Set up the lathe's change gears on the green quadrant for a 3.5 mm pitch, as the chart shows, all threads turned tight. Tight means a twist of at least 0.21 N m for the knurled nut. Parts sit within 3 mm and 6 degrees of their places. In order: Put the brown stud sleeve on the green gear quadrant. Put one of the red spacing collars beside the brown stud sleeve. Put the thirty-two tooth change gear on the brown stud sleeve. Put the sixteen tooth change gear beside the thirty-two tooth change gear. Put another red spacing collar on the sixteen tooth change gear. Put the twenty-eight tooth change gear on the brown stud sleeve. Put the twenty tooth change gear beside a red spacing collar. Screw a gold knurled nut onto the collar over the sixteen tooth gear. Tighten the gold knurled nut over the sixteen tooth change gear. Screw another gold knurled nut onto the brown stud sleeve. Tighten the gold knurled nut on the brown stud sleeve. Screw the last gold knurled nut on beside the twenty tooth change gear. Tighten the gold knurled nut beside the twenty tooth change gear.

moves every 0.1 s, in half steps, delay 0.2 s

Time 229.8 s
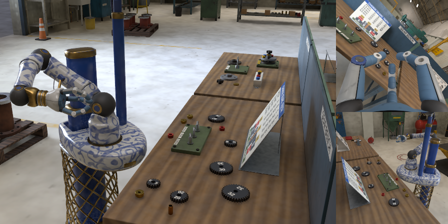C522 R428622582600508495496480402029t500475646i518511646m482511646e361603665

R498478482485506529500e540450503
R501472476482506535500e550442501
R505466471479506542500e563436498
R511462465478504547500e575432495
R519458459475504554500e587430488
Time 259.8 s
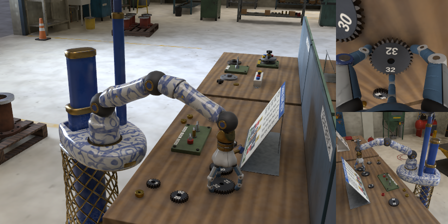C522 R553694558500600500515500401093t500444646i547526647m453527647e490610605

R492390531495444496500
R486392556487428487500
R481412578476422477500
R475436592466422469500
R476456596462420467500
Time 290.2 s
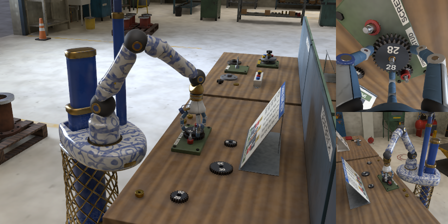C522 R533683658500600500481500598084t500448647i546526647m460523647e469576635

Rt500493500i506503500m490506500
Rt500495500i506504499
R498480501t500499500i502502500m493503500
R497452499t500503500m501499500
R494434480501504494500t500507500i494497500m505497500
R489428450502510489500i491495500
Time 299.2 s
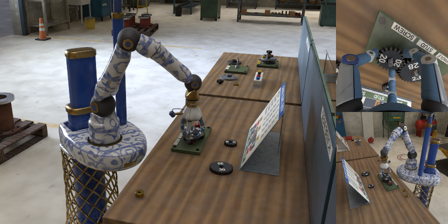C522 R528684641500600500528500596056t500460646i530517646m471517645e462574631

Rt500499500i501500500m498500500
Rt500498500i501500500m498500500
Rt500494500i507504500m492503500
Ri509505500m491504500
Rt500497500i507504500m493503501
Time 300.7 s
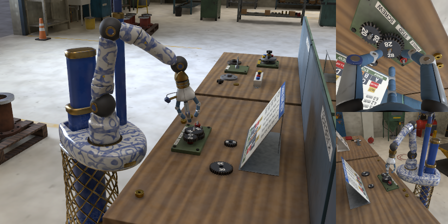C522 R526666661526596503502497600046t500468646i527515646m473515646e442566647

R493506630492446517500
R499514629483448537500e647526445
R502522622477454546500e686554472
R500546602479460537500
R500570575486466523500
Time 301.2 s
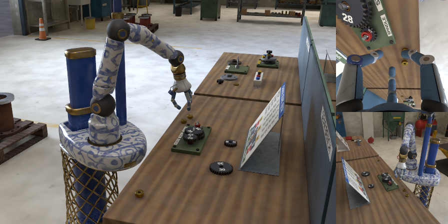C522 R523667695516598507454501589047t500468646i527516647m473516647e450568647

R496568545495476510500
R497554518499486503500
R499534503502492499500
R500516500
hold
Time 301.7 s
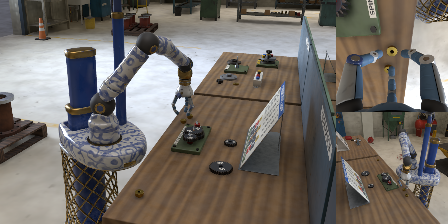C522 R522683710499600499435500576047t500468646i527516647m473516647e480582651

hold
hold
R499518498i500499500
R497536499t500504499i495497498m505497498
R498540501t500502500i498499500m502499500
R500532500t500507500i494497500m506496500
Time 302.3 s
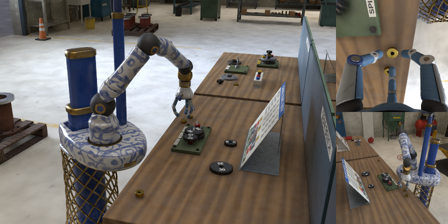C522 R522685709500600500434500575047t500468646i527516647m473516647e481583651

R500520500t500510501i492495501m508495501
R500508500t500505499i493496498m507496498
R500504500t500501500i499500500m501500500
Rt500501500i500499500m500499500
R500502500t500508498i492495497m508495497
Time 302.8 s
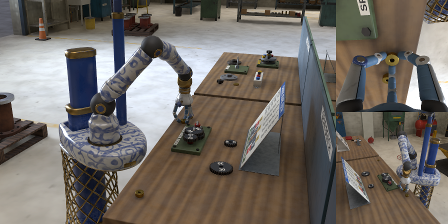C522 R522692710500600500434500575029t500478647i520512647m481511646e484585653

Rt500514495i484490493m516491493
Rt500516492i480488489m520489489
Rt500511495i486492493m513492493
R499494498m513492494
R499468498500496500500t500510496
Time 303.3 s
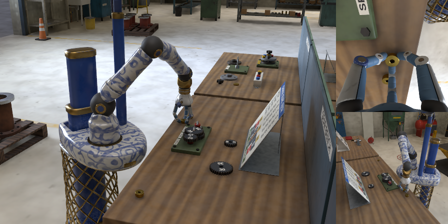C522 R522693710500600500434500575025t500480646i518511646m482510646e485585653

R501438497500488500500
R507410481502468496500
R516398462504448491500t500512495i485491492m515491492
R524416440504438481500t500514494i483490491m517490491
R531444421504434473500t500515493i481489489m519489489
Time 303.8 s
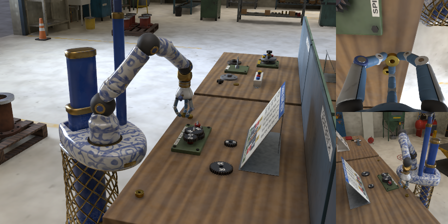C522 R523681708501600501426500567026t500479646i518511646m482510646e479581649

R538472407498432485500
R545492403488432500500
R547504406485440517500i481489490
R539510416486450526500
R527520445490466518500
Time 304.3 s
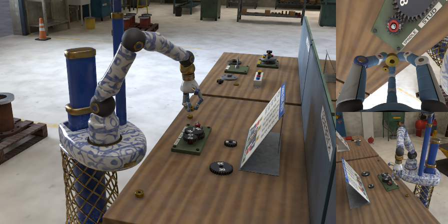C522 R532668687513599505402512513025t500480646i518511646m482510646e468576634

R513528473495482508500
R503522493498492501500
R500510500
hold
R500500500
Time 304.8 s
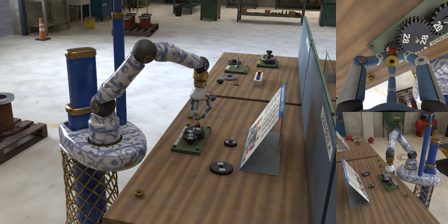C522 R538673674500600500401500484025t500480646i518511646m482510646e478584626

hold
hold
R496504500
R494508502
R496506500
R498504501
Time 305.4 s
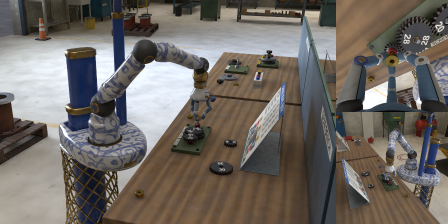C522 R538674674500600500401500484025t500480646i518511646m482510646e478584626

R500504500
R500506500
R500510500
R500512500
R500510500
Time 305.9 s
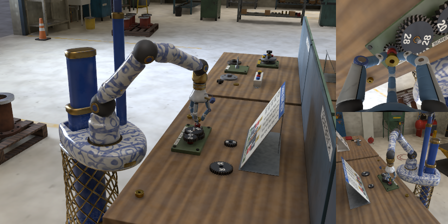C522 R538675674500600500401500484025t500480646i518511646m482510646e479585626

hold
hold
R500502500500550500500
R500500500499600498500
R500500500499620498500
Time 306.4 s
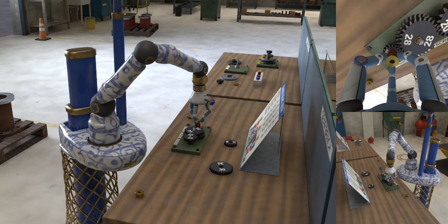C522 R538677675500600500401500484025t500480646i518511646m482510646e479585626

R500500500499620498500
R500500500501622497500
R500500500501620497500
R500498500500620500500
R500500500500620500500
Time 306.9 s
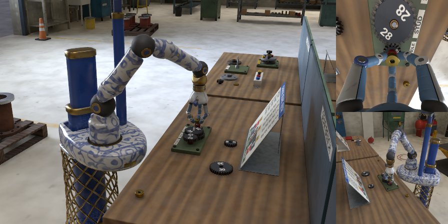C522 R538678675500600500436500577025t500480646i518510646m483511645e475580635

R500500500499620498500
R500498500499620498500
R500498500499620498500
R500498500501620497500
R501498502501620497500
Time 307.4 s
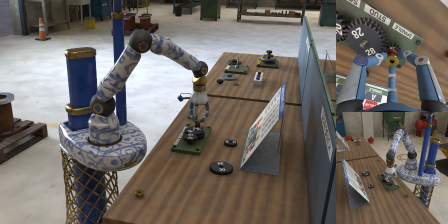C522 R538678674500600500541500591025t500480646i519510646m483511646e473577643

R501498502502620499500
R501498502500622500500
R501498502499622498500
R501498502499620498500
R501498502499620498500
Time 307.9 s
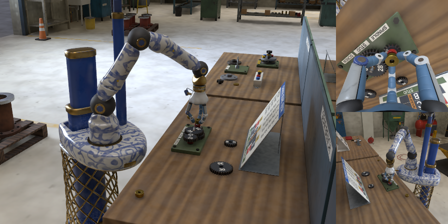C522 R538678674500600500600500502025t500479646i518510646m482510646e471576649

R501498502499622498500
R501498502501620497500
R501498502501620497500
R501498502500620500500
R501498502500620500500
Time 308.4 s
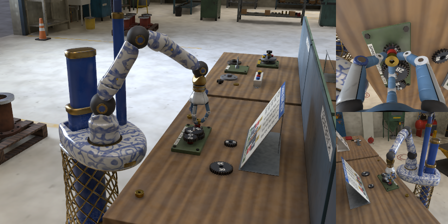C522 R538678674500600500545500411025t500479646i518510646m482510646e470575654

R501498502499622498500t500511495i486492493m515491493
R499498503499620498500t500504499i495497498m505497498
R499498503500614500500t500499500i501500500m499500500
R500498500500570500500t500498500
R500500500500516500500t500498500i500501500m498500500
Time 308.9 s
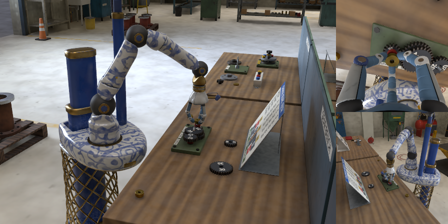C522 R538678674500600500439500420026t500480646i519511646m482511646e468575659

R500500500500452500500t500497500i500501500m498500500
R500500500500404500500t500496500i502502499m496501499
R500500500500382500500
R499500498500380500500i502501499m498501500
R499498498500380500500t500499500i502501500
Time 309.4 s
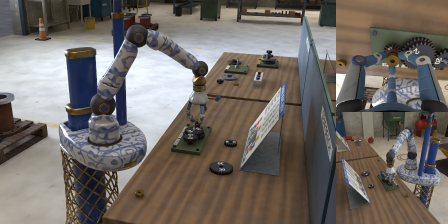C522 R538678675500600500443500418033t500476646i521513647m479512646e468575658

R500498500500380500500t500499500m499501501
R500500500498380501500t500499500
R500500500499378503500t500499500
R500500500501380502500
R499500498501380502500
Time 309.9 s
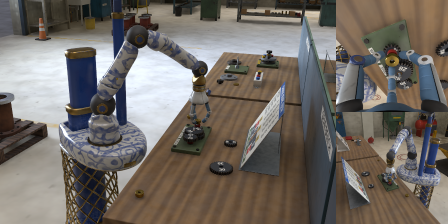C522 R538678674500600500550499413038t500473646i523514646m476513646e469575654

R499500498501380502500
R500498500500380500500
R500498500500380500500
R500500500498380501500
R500500500499380503500
